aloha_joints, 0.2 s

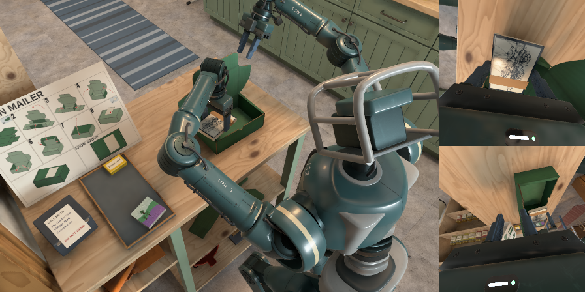R joints 114 22 -94 38 -51 100 -66, 594 -165 1065, 0 50 -87, -100 0 0, 36. L joints 118 19 -103 81 -63 91 -22, 486 66 962, 0 0 -100, 99 16 0, 85. Torso joints 243. Base. Camera -111 542 1761, 49 -40 -77, -65 -76 -2
[2.063, 0.337, -1.804, 1.415, -1.103, 1.590, -0.382, 0.77, 1.990, 0.392, -1.645, 0.658, -0.887, 1.743, -1.154, 0.32, 0.243, 0.000, 0.000, 0.000]

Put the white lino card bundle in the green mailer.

[2.027, 0.162, -1.760, 1.277, -1.111, 1.594, -0.470, 0.73, 1.990, 0.391, -1.645, 0.658, -0.887, 1.743, -1.154, 0.32, 0.243, 0.000, 0.000, 0.000]
